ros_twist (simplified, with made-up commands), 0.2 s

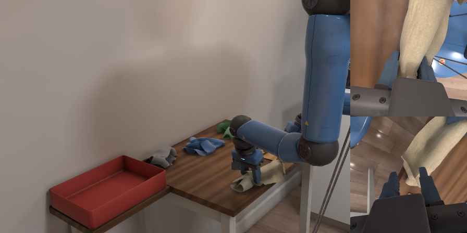R 325 -90 65, 25 25 -94, 67 66 35, 37. L 386 51 21, 2 -30 -95, -100 -4 -1, 34. Base. Camera -336 1121 702, 67 -66 -33, -71 -70 -5

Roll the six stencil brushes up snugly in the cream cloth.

right_twist: {linear: {x: 0.026, y: 0.015, z: 0.050}, angular: {x: -0.18, y: 0.19, z: -0.50}}
right_gripper: {position: 0.044}
left_twist: {linear: {x: 0.000, y: 0.000, z: 0.000}, angular: {x: 0.00, y: 0.00, z: 0.00}}
left_gripper: {position: 0.034}
cmd_vel: {linear: {x: 0.000, y: 0.000}, angular: {z: 0.00}}
